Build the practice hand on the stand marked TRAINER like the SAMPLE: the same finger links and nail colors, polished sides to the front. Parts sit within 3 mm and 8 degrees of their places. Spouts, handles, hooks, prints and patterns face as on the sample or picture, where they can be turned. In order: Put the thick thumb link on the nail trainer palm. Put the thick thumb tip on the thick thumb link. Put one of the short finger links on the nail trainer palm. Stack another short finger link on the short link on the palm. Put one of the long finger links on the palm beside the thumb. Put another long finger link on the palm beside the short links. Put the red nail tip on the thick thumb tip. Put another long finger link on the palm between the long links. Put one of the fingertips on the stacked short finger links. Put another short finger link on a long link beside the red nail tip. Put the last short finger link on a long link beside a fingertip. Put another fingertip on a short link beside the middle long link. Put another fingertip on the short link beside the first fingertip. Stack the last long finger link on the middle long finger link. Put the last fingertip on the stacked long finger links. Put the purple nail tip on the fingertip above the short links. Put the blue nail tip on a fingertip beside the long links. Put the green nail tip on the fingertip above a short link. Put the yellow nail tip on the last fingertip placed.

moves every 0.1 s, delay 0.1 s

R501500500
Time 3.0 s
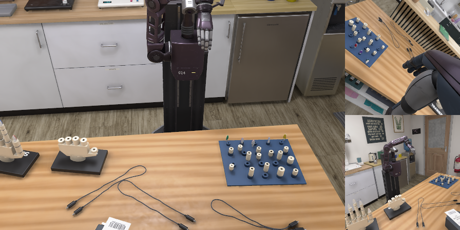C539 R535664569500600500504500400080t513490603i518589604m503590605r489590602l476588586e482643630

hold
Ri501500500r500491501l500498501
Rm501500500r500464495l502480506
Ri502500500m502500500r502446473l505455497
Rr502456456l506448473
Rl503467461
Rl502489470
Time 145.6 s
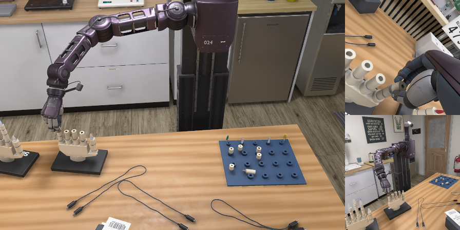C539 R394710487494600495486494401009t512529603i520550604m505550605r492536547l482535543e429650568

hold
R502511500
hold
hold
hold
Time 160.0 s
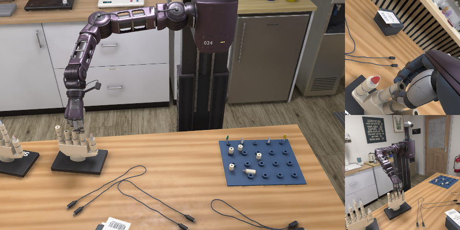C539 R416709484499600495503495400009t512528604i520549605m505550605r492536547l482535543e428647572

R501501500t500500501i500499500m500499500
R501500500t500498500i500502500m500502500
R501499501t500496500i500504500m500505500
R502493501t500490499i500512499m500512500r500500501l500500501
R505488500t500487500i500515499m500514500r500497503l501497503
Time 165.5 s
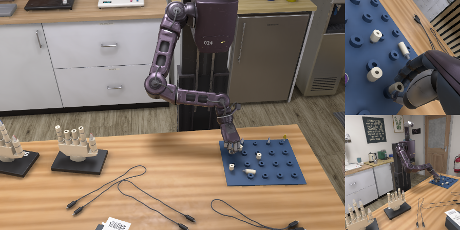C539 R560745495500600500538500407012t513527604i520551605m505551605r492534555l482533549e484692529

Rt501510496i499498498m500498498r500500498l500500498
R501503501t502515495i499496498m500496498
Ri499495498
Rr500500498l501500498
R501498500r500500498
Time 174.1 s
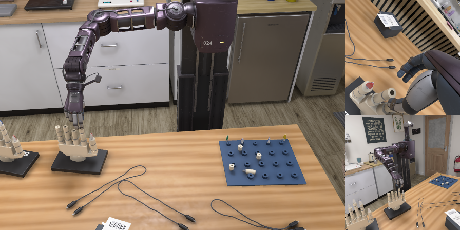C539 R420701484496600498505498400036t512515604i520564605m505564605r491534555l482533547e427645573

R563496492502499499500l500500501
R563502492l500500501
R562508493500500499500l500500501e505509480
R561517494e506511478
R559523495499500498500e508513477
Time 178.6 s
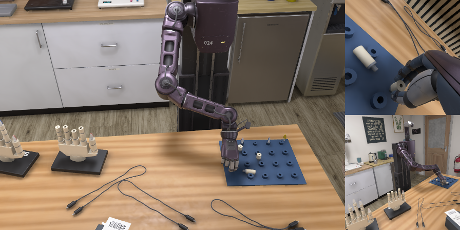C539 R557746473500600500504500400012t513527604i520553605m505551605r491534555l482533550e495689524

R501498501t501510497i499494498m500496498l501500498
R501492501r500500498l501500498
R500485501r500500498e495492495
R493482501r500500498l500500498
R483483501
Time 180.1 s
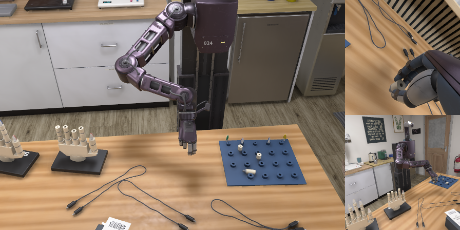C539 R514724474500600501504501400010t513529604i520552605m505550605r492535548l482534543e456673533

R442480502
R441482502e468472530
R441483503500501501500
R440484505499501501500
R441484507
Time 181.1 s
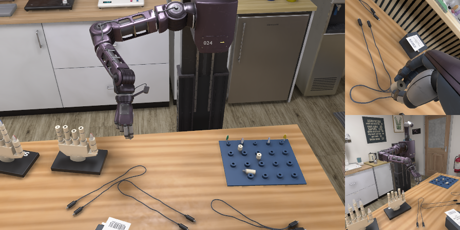C539 R459708478500600500503500400010t513529604i520552605m505550605r492536547l481535543e431652562

R441481509t501514495i498491497m500494497
R442481509m500493497
R446482508
R450483507
R458487506499500500500
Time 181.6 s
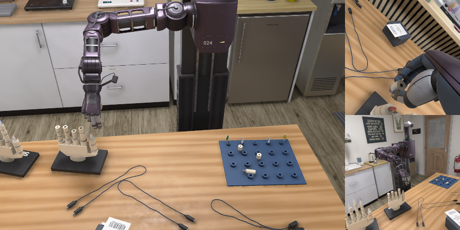C539 R431699482500600500503500400009t512529604i520552605m505550605r492536547l481535543e428646571

R466491505
R478497503
R488502502t502512496i499492497m500495498
Rt501510497i499493498m500496499
hold
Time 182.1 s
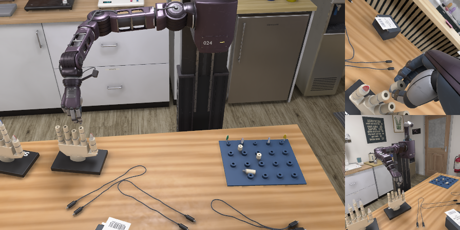C539 R416696484500600499503499400009t513529604i520552605m505550605r492536547l481535543e428645572

R502500500
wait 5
R502499500
hold
hold
R501504501499499501500
R501508502497499502500
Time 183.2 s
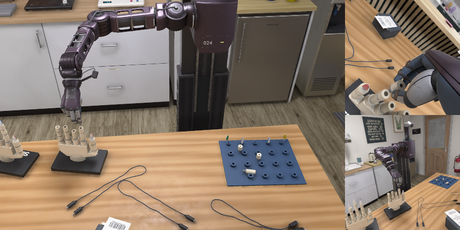C539 R416697484500600500503500400010t513529604i520552605m505550605r492536547l481535543e428645572

R501510503497500502500
R502508502
R501506502499500501500
R501505500
R501505500
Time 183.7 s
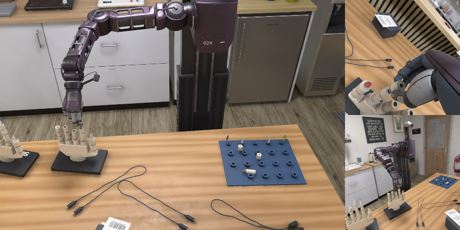C539 R416701485498600496504496400010t513529604i520552605m505550605r492536547l481535543e427645574

R502505500t502510497
hold
Rt503512496i498492497m500495497
Rt502513495m500494497
Rt502515495i498491497
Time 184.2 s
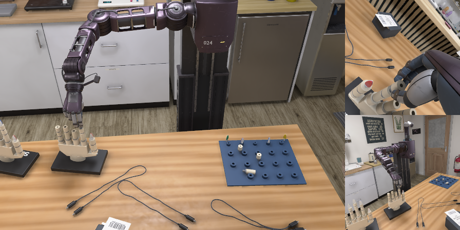C539 R416702485498600496504496400010t513529604i520552605m505550605r492536547l481535543e427645574

hold
R501503500
R501506500501500500500
R501509500501500499500
R501510500
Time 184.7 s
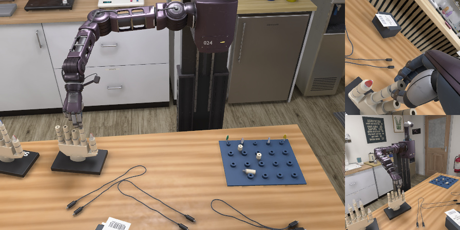C539 R416702485498600496504496400009t513529604i520552605m506550605r492536547l481535543e427645573

R501511500502500499500
R502511500
R502511500
hold
hold
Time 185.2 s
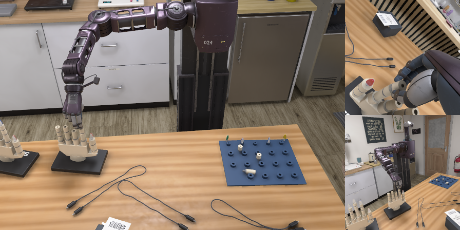C539 R416704485499600496503496400009t513529604i520551605m506550605r492536547l481535543e428646573

hold
R503510499502500502500
R503512499502500504500
R503512499503500504500
R503512499503499504500
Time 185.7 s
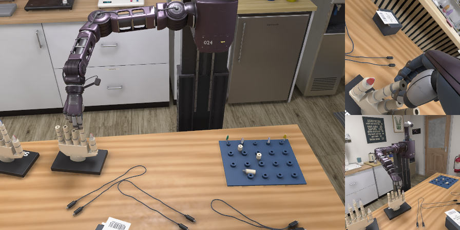C539 R416704485496600497503497400010t513529604i520551605m506550604r492536547l481535543e428646572

hold
hold
Rt502515495i499492498m499493498
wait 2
R501505499t501508498i499496499m500496499
R501502499t501500500i499500500m501500500
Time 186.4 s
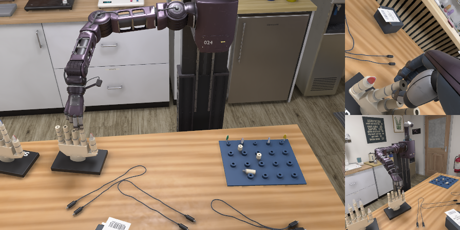C539 R416705485493600498504498400009t512529604i520551605m505550604r492536547l481535543e428647572

R501501499t500498500i500502500m501502500
R502499500t500496500i500504500m500505500
R502492500t500490500i500511500m500512501r500500501l500500501
R504484500t500487500i500511500m500513501r500497503l501497503
R514479499500498500500t500491500i500507500m500508500r500498505l500499503
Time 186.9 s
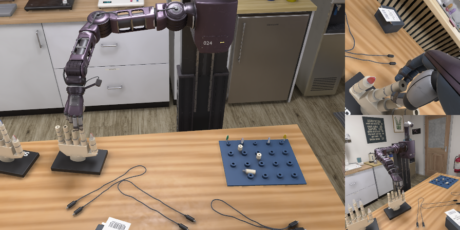C539 R416704485493600499504499400020t512523604i520556606m505556605r492536547l481535543e428646572

R526480499501496500500t500496500m500503500r500499503l501498505
R542486498501494499500r500500502
R553492498501493499500r500501503l500500502
R561500498501492499500l500500502
R563505499501493499500r500500503
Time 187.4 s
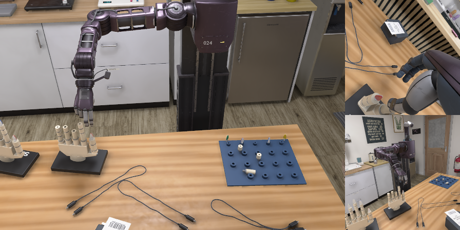C539 R429697484494600499510500401036t512515604i520563605m505564605r492534552l482533548e427645573

R564510499500493499500
R564513500500494498500
R562515501500494498500
R562516501500495498500e505510480
R561518502500495499500
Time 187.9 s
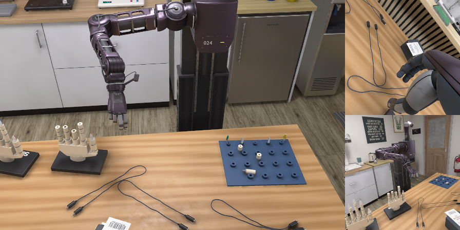C539 R458701483496600499521500402036t512515604i520563605m505564605r492534555l482533550e429649568

R562518502499496499500
R561519503500496499500
R561519502499496499500
R561520502500496499500
R561519502500496499500
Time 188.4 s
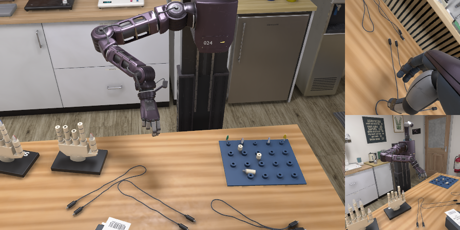C539 R486710484497600499528500404036t512515604i520563605m505564605r492534555l482533550e434656555

R561519503500496499500
R562518503500495499500
R561518503500495499500e533525469
R561518503500495500500e537524469
R562517502500495500500e541524471
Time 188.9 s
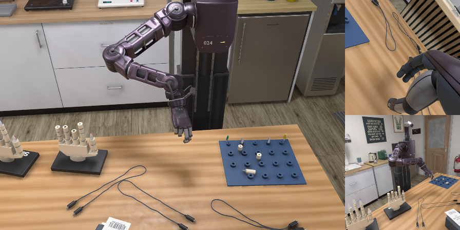C539 R514719485499600499534499406036t512515604i520563605m505564605r492534555l482533550e447669540

R562517503500496500500e544524474
R561517503500495499500e545521477
R561517503500495499500
R561516502500495499500
R561516503500495500500
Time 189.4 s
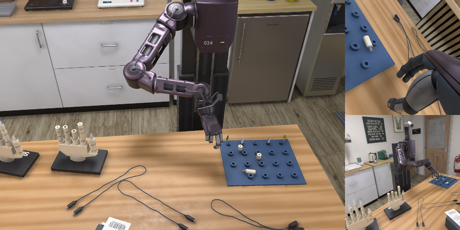C539 R542727486499600499542499409036t512515604i520563605m505564605r492534555l482533550e468679528

R561516503500495500500
R561516503500495500500
R559515502500495499500e552508493
R555514502500495499500
R546512502500496500500
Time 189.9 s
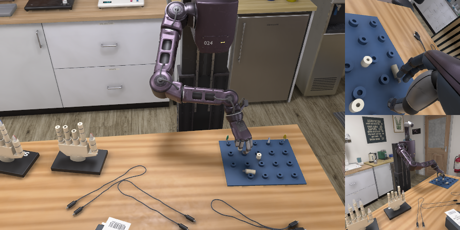C539 R570735487499600500549500413036t512515604i520563605m505564605r492534555l482533550e493686523

R538511503500497500500
R526510502500498500500
R515509501
R506506501
R502503501
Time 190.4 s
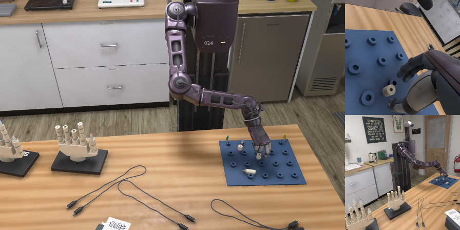C539 R586740487500600501553501415036t512515604i520563605m505564605r492534555l482533550e508688523

hold
hold
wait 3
R499499501
hold
hold
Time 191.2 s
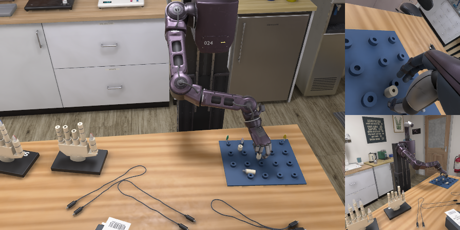C539 R586741487500600500553500415036t512515604i520563605m505564605r492534555l482533550e508689523

hold
R501507501t501506500i500494500m500494500
R501513501t501512500i500487500m500488500
R501516501i500487500m500488500
R501513500t500510500i500493500m500495500
R501508501t500503500i500496500m500495500
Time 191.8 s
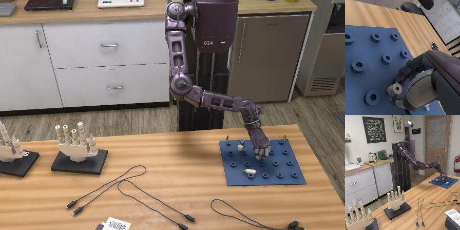C539 R586745487500600501553501415017t513524604i520553606m505554605r492534555l482533550e509690525

Rt500499500m500499500
Rt500504498i499495498m500496498
Rt501512496i499493497m500494497r500500498l500500498
Rt502516495i499493497m500494497l501500498
R500499501r500500497
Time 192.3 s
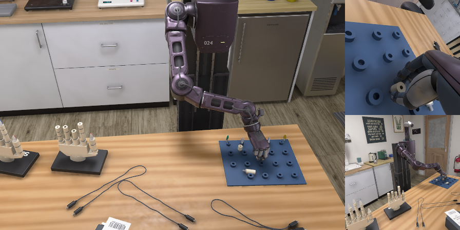C539 R586746487500600500553500415010t513526604i520548605m505550604r492534555l482533549e509691525

R500493501i498493498m499493498l501500498
R499486500r500500498
R492483500r500500498l500500498
R482485499e479492494
R467485499i499492497r500500498l500500498e465492495
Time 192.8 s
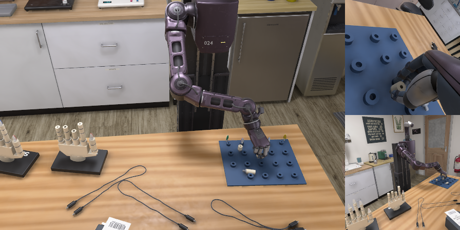C539 R586743487500600500553500415009t513528604i520549605m504550605r492534551l483533546e508690524

R455484499499501500500e454491497
R446483499t501514495r499500498l500501498e446490500
R442482498e443487504
R441482498500501500500e443485507
R441482498r500501499l500501499e444483511
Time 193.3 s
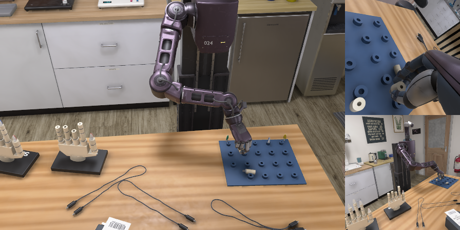C539 R565735486500600499552499414009t513528604i520548605m504550605r492534548l482534544e487685523

R441482498500502500500e446481514
R441481498e447478517
R442482499500501500500e450477520
R442482498500501500500e452475523
R441482498m500493497r500501499
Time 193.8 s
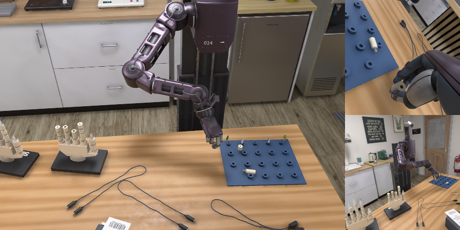C539 R537727485501600499550499413009t513528604i520548605m504550605r492535548l482535543e462676530

R441482498500501500500
R441481499500501500500
R441480498
R442480498500501500500
R442480498
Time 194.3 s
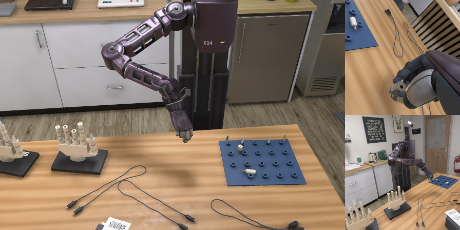C539 R509718484501600498549498413009t513528604i520548605m504550605r492535547l482535543e443664544

R443479498
R443478499501501501500
R443477500501503501500
R443476500502505501500
R443476501501508501500
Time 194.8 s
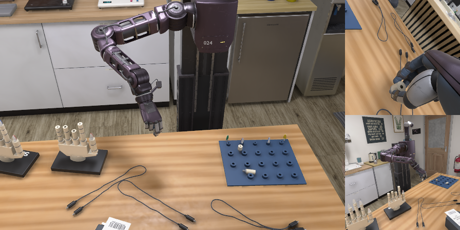C539 R482709483501600499547499412009t513528604i520548605m504550605r492535547l482535543e433654558

R443477502501511501500
R443479503501513501500
R442481503501514501500
R442483503501514500500
R441484503500515500500
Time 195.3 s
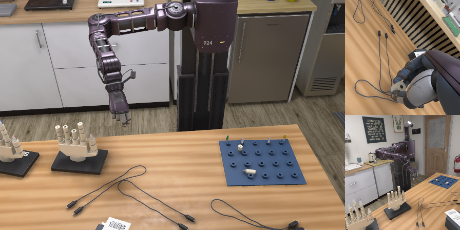C539 R454698484500600501531501405009t513528604i520548605m504550605r492535547l482535543e428647569

R440485503500515500500
R440486503500515501500
R440488503500515501500
R441491503500515501500
R443494502499515501500
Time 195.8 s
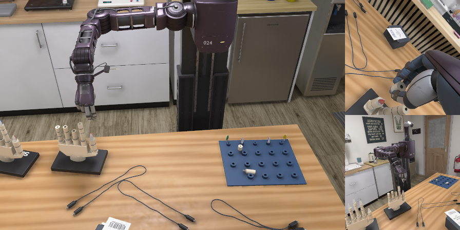C539 R426692485500600501508501400009t513528604i520548605m504550605r492535547l482535543e427644574

R447499502500514501500
R458506502500511501500
R468512501500508501500
R482516500500505501500
R493515501
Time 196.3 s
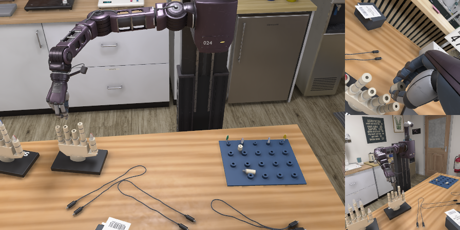C539 R403693486500600501488501401009t513528604i520548605m504550605r492535547l482535543e428645571

R500510501i498491496m500493496r500501500
hold
R502500500
Rt502514495i498493497
hold
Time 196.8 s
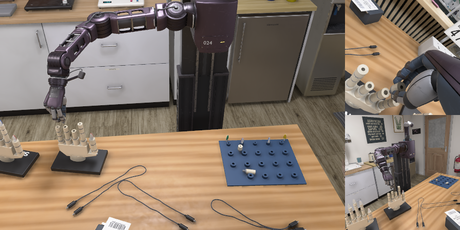C539 R401697486500600501486501401009t512527604i520548605m504550604r492536547l482535543e428646570

hold
hold
R503499499
hold
hold
